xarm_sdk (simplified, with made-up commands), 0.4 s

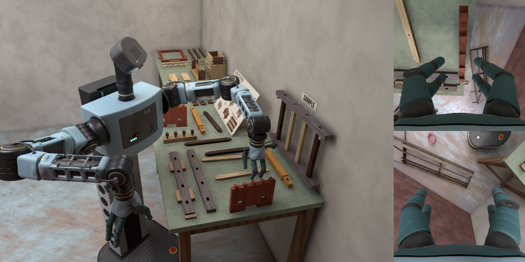R 416 -325 266, 0 0 -100, 0 100 0, 112, tips 19 -66 131, 19 66 131, -19 66 131, -19 -66 131. L 543 212 208, -1 0 -100, 81 -58 -1, 51, tips 19 34 131, 19 -34 131, -19 -34 131, -19 34 131. Base. Camera 978 -692 1010, -53 66 -53, 78 63 0
right.set_servo_cartesian([415.9, -325.1, 266.2, -180.0, -0.1, 179.9])
right.set_gripper_position(850)
right.move_thumb(18.6, -65.8, 131.2)
right.move_index(18.6, 65.7, 131.2)
right.move_middle(-18.6, 65.7, 131.2)
right.move_ring(-18.6, -65.7, 131.2)
left.set_servo_cartesian([542.9, 212.1, 208.4, -179.5, 0.5, 54.4])
left.set_gripper_position(391)
left.move_thumb(18.6, 33.7, 131.3)
left.move_index(18.6, -33.8, 131.4)
left.move_middle(-18.6, -33.8, 131.4)
left.move_ring(-18.6, 34.1, 131.4)
base.move(0.0, 0.0, 0.0)

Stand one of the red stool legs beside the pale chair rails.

right.set_servo_cartesian([415.6, -324.9, 266.3, -180.0, 0.0, 179.9])
left.set_servo_cartesian([554.2, 212.0, 175.9, -180.1, 0.1, 54.4])
left.set_gripper_position(351)
left.move_thumb(18.6, 31.1, 131.2)
left.move_index(18.6, -31.0, 130.2)
left.move_middle(-18.6, -31.0, 130.2)
left.move_ring(-18.6, 31.6, 131.4)
base.move(-0.1, 0.0, 0.0)
